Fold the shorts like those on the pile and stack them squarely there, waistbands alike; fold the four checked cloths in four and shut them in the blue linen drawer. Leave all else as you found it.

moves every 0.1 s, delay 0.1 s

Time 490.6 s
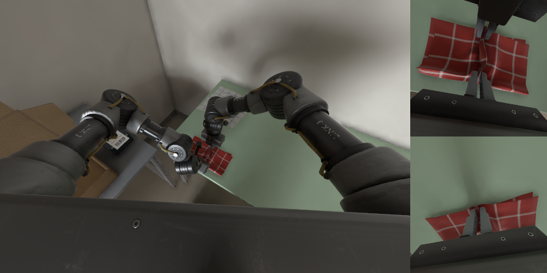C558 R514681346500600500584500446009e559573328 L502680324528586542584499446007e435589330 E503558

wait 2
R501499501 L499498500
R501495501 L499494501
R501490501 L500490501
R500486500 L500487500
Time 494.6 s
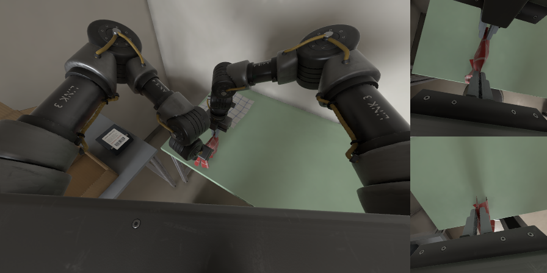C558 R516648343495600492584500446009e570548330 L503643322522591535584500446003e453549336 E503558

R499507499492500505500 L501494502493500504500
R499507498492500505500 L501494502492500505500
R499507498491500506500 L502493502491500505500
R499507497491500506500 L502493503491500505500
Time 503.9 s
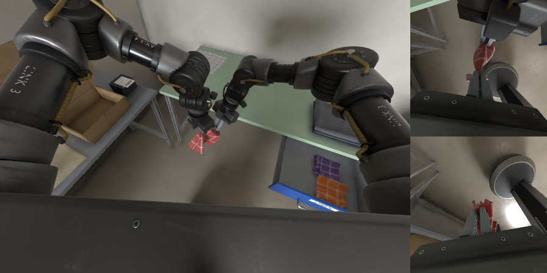C558 R518646352469594483563507422009e586557329 L502630339509598516563507423003e443533336 E503558

R501500500 L501500500 B530498441
B533498438
B535497433
R501500500 L501500500500501500500 B538497425
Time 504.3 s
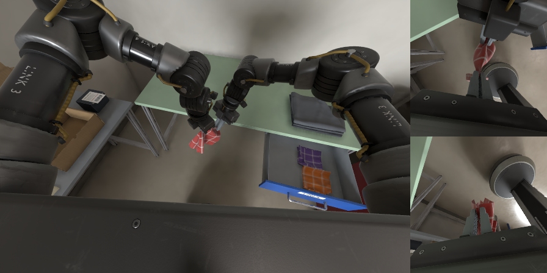C558 R518646352469594483563507422009e587557329 L502630339509598516563507423003e443533335 E503558

B540497423
B541497421
B541497419
B542496417
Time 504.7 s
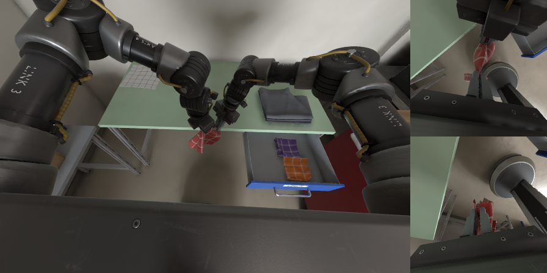C558 R519646351469593483563507422009e587557329 L503630339509598516562507422003e444533335 E503558

B541496419
B541496421
B540497424
B538497428
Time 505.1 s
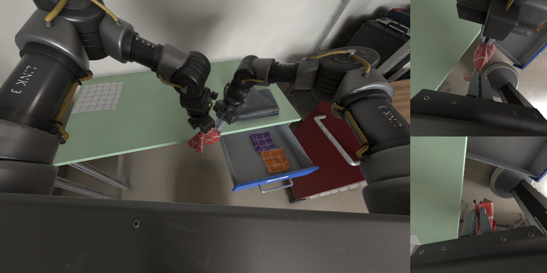C558 R519646352469594483563507422009e587557329 L503630339509598516562507422003e444533335 E503558

B536497429
B533497434
B530498442
B527498449
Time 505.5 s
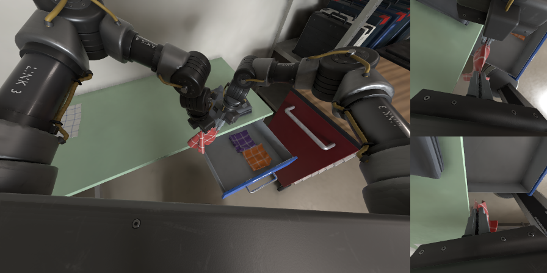C558 R519646351469593483563507422003e587557328 L503630339509598516562507422003e444533335 E503558

B523498456
B519498463
B515499471
R499499499 L499499499 B510499480
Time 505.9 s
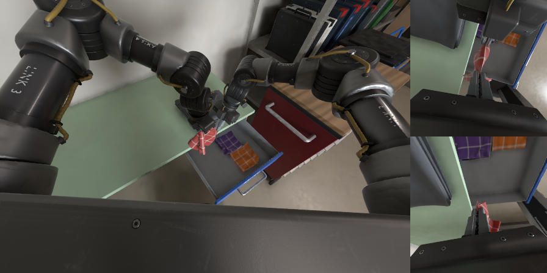C558 R519646351469593483563507422003e587557329 L503630339509598516562507422003e443533335 E503558

B506499487
R497499499 L497499498
hold
hold
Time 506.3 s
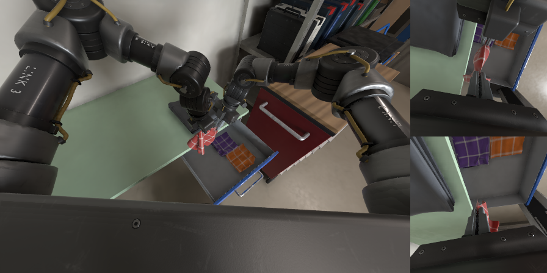C558 R518646352469593483563507422003e586557329 L502630339509598516562507422003e443533335 E503558

L501500500
hold
hold
hold
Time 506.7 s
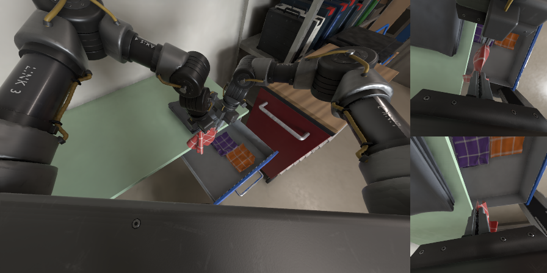C558 R518646352469594483563507422003e586557329 L502630339509598516562507422003e443533335 E503558

hold
hold
hold
hold
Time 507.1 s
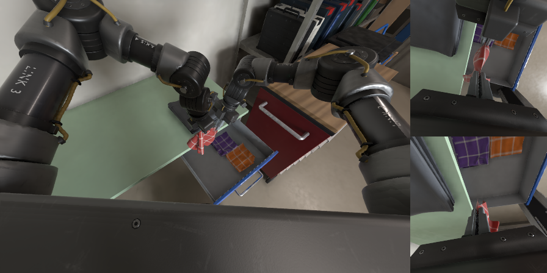C558 R518646352469594483563507422003e586557329 L502630339509598516562507422003e443533335 E503558

hold
hold
hold
R500500500 L500500500
R503504502 L502504502
